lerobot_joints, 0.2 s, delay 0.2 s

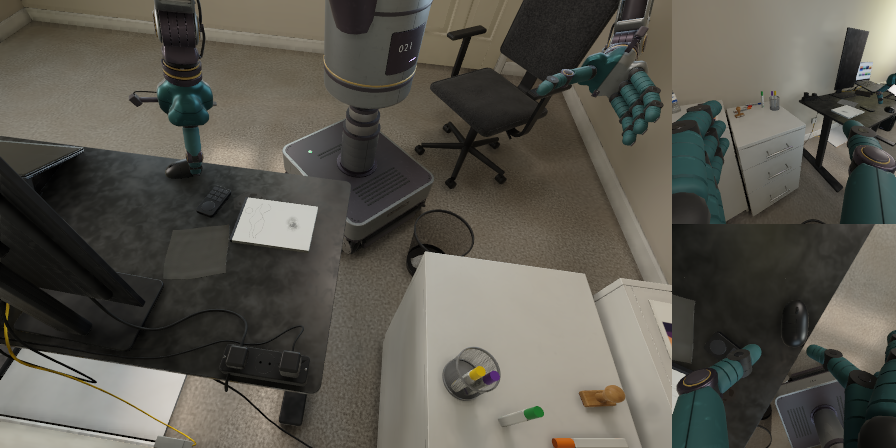R joints 60 33 -24 122 122 3 -2, 97 -748 802, -8 -17 -98, -96 29 2, 79, tips 0 -55 232, 37 164 207, 0 52 235, -37 164 206. L joints 39 63 16 92 57 64 -63, 721 93 995, 26 -96 -7, -97 -26 1, 202, tips 0 120 232, 37 -117 234, 0 -117 234, -37 -117 234. Torso joints 164. Camera 916 -891 1494, -45 38 -81, 60 80 4
{"right_j1.pos": 60.0, "right_j2.pos": 33.0, "right_j3.pos": -23.9, "right_j4.pos": 121.8, "right_j5.pos": 122.4, "right_j6.pos": 2.6, "right_j7.pos": -1.6, "right_grip.pos": 39, "right_thumb_x.pos": 0.0, "right_thumb_y.pos": -55.1, "right_thumb_z.pos": 231.8, "right_index_x.pos": 36.8, "right_index_y.pos": 163.6, "right_index_z.pos": 207.0, "right_middle_x.pos": 0.0, "right_middle_y.pos": 52.4, "right_middle_z.pos": 234.7, "right_ring_x.pos": -36.8, "right_ring_y.pos": 163.9, "right_ring_z.pos": 206.2, "left_j1.pos": 39.1, "left_j2.pos": 63.2, "left_j3.pos": 15.9, "left_j4.pos": 91.8, "left_j5.pos": 57.5, "left_j6.pos": 64.5, "left_j7.pos": -62.9, "left_grip.pos": 100, "left_thumb_x.pos": 0.0, "left_thumb_y.pos": 119.6, "left_thumb_z.pos": 231.8, "left_index_x.pos": 36.8, "left_index_y.pos": -116.9, "left_index_z.pos": 234.5, "left_middle_x.pos": 0.0, "left_middle_y.pos": -116.9, "left_middle_z.pos": 234.5, "left_ring_x.pos": -36.8, "left_ring_y.pos": -116.9, "left_ring_z.pos": 234.5, "t1.pos": 164.3}

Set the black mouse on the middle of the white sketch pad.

{"right_j1.pos": 81.5, "right_j2.pos": 30.8, "right_j3.pos": -0.9, "right_j4.pos": 119.2, "right_j5.pos": 119.9, "right_j6.pos": -6.7, "right_j7.pos": -6.7, "right_grip.pos": 40, "right_thumb_x.pos": 0.0, "right_thumb_y.pos": -55.9, "right_thumb_z.pos": 231.8, "right_index_x.pos": 36.9, "right_index_y.pos": 163.9, "right_index_z.pos": 206.7, "right_middle_x.pos": 0.0, "right_middle_y.pos": 52.5, "right_middle_z.pos": 234.7, "right_ring_x.pos": -36.9, "right_ring_y.pos": 164.2, "right_ring_z.pos": 206.0, "left_j1.pos": 39.2, "left_j2.pos": 63.1, "left_j3.pos": 15.9, "left_j4.pos": 91.9, "left_j5.pos": 57.6, "left_j6.pos": 64.3, "left_j7.pos": -63.0, "left_grip.pos": 100, "left_thumb_x.pos": 0.0, "left_thumb_y.pos": 119.6, "left_thumb_z.pos": 231.8, "left_index_x.pos": 36.8, "left_index_y.pos": -116.9, "left_index_z.pos": 234.5, "left_middle_x.pos": 0.0, "left_middle_y.pos": -116.9, "left_middle_z.pos": 234.5, "left_ring_x.pos": -36.8, "left_ring_y.pos": -116.9, "left_ring_z.pos": 234.5, "t1.pos": 164.4}
